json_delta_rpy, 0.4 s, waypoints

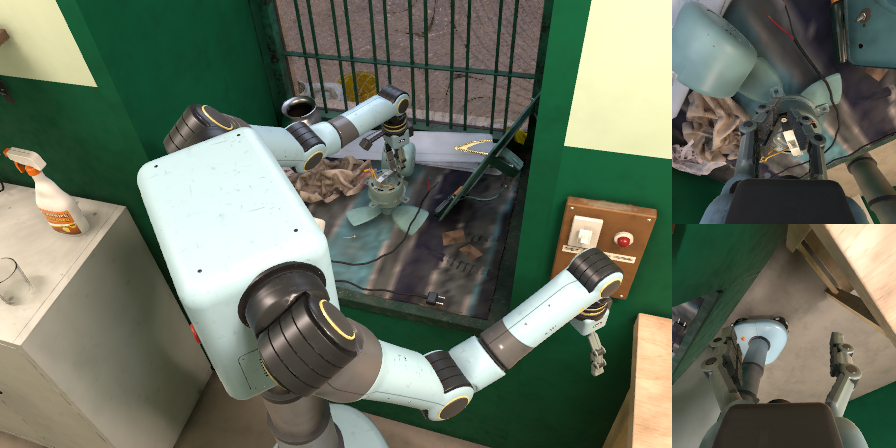R 517 -241 248, 0 0 -100, 0 -100 0, 104. L 536 492 137, 1 0 -100, 0 -100 0, 10. Camera -49 -677 1342, 21 65 -73, 90 -43 -12

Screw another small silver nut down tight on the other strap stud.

{"right": {"position": {"x": -0.3, "y": 0.1, "z": 0.2}}, "left": {"position": {"x": -2.2, "y": -5.9, "z": -0.6}, "rotation": {"roll": 0.2, "pitch": 0.3, "yaw": -32.0}}}
